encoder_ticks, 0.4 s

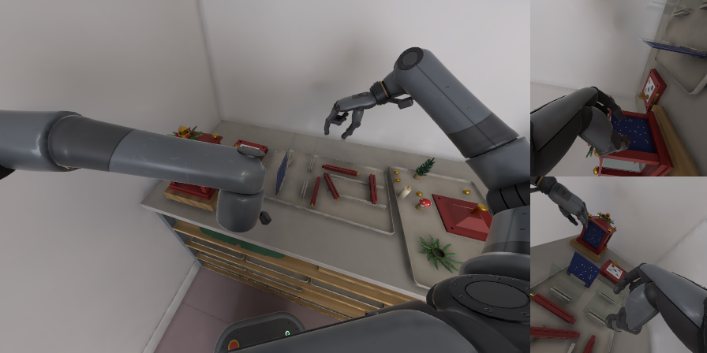R joints 39 75 -14 90 113 -80 -39, 586 -338 196, 2 16 -99, 49 86 15, 25, tips 17 18 124, 26 74 125, 6 44 75, -13 40 66. L joints 99 46 -85 128 -148 102 -114, 497 33 163, 56 50 -66, -82 45 -35, 17, tips 17 -23 124, 25 -69 125, 6 -44 75, -13 -40 67. Torso joints 541. Base. Camera 129 -15 517, 68 -13 -72, -18 -98 0
2487,2896,1886,3076,3333,1141,1605,25,17,18,124,26,74,125,6,44,75,-13,40,66,3174,2567,1080,3499,361,3204,749,17,17,-23,124,25,-69,125,6,-44,75,-13,-40,67,541,0,0,2048

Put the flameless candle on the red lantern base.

2347,2996,1995,3033,3450,1063,1407,24,17,18,124,26,74,125,6,44,75,-13,40,66,3173,2564,1079,3497,360,3205,750,17,17,-23,123,25,-69,125,6,-44,75,-13,-40,66,542,0,0,2048
